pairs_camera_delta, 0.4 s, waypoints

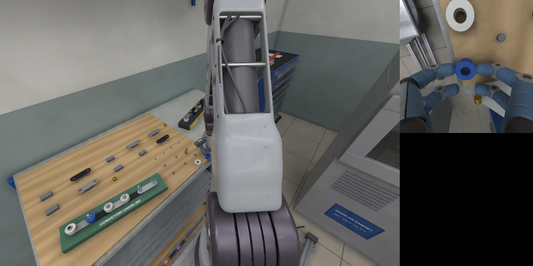R 53 111 791, 0 76 65, -61 -52 60, 26, tips 18 -22 131, 18 21 131, -18 20 130, -18 -19 130. Base. Camera 604, 0 -76 -65

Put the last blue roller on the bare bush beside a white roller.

position x=+0 y=-1 z=-1 grip=-17 thumb thumb_x=+0 thumb_y=+7 thumb_z=-4 index index_x=+0 index_y=-11 index_z=-6 middle middle_x=+0 middle_y=-11 middle_z=-6 ring ring_x=+0 ring_y=+12 ring_z=-6
